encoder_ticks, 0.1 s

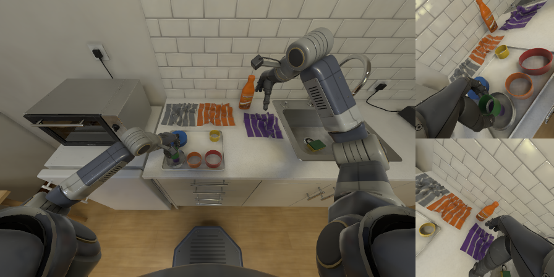R joints 37 77 -50 90 49 -98 32, 577 -215 1210, 0 0 -100, 100 0 0, 96, tips 15 -12 123, 21 106 124, 4 106 125, -13 107 122, -28 104 102. L joints 63 55 -92 112 40 -68 28, 467 163 994, 0 0 -100, -94 35 0, 43, tips 15 -17 124, 24 -75 125, 7 -75 125, -10 -43 56, -22 -42 51. Torso joints 686. Base. Head 0 52. Camera 110 0 1540, 62 0 -78, 0 -100 0
2474,2927,1476,3068,2611,930,2409,96,15,-12,123,21,106,124,4,106,125,-13,107,122,-28,104,102,2768,2674,1000,3326,2500,1277,2365,43,15,-17,124,24,-75,125,7,-75,125,-10,-43,56,-22,-42,51,686,0,0,2048,2047,2634

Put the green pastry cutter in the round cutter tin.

2474,2927,1476,3068,2611,930,2409,96,15,-12,123,21,106,124,4,106,125,-13,107,122,-28,104,102,2770,2669,994,3321,2494,1283,2363,28,15,-28,123,24,-70,124,6,-70,124,-10,-43,56,-22,-42,51,686,0,0,2048,2047,2634
